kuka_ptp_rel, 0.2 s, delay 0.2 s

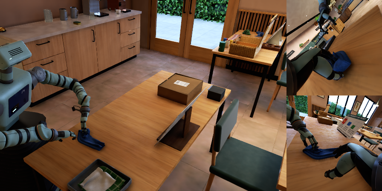R joints 103 80 -104 132 45 -23 101, 458 -101 107, -14 49 -86, 91 40 8, 54, tips 8 6 104, 17 76 105, 4 70 105. L joints 43 54 -40 116 87 -49 -6, 476 82 23, 11 -29 -95, -34 89 -31, 38, tips 13 -13 105, 17 -65 106, 3 -63 105. Torso joints 143. Base. Camera 1017 -1014 968, -13 86 -50, 99 16 2

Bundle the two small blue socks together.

R: GRIP(54.1)
L: PTP_REL {A1 -0.05, A2 -0.20, A3 -0.11, A4 -0.11, A5 -0.24, A6 0.06, A7 -0.02}
L: GRIP(23.4)
L: SET_thumb({thumb_x 0.1, thumb_y -2.8, thumb_z 0.0})
L: SET_index({index_x 0.0, index_y 3.6, index_z 0.0})
L: SET_middle({middle_x 0.0, middle_y 3.0, middle_z 0.0})
